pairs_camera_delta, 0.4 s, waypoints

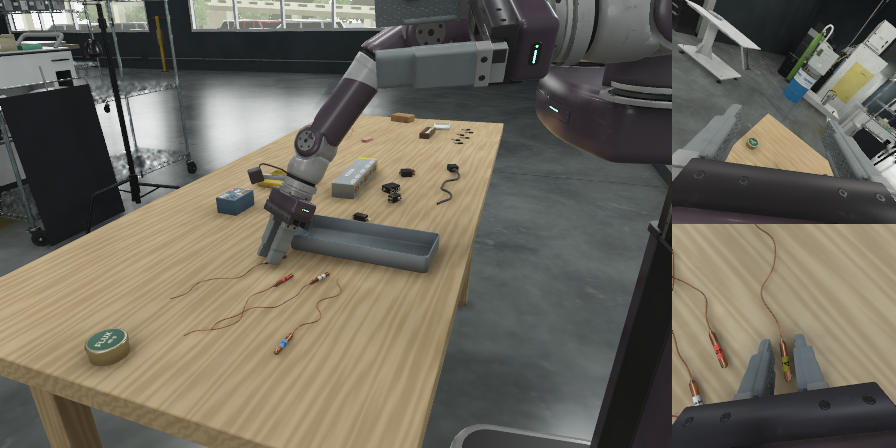R -126 58 892, -40 91 10, -57 -33 75, 25. L 46 -159 397, -99 4 12, 5 -74 67, 94. Base. Camera 431, -2 -91 -41

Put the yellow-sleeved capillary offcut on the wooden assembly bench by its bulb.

R: position x=+0 y=-16 z=-8 rotation rx=-0.1 ry=+0.3 rz=+0.0 grip=+1 | L: position x=+0 y=+0 z=+0 | base forward=+0 left=+0 turn_left=+0.0
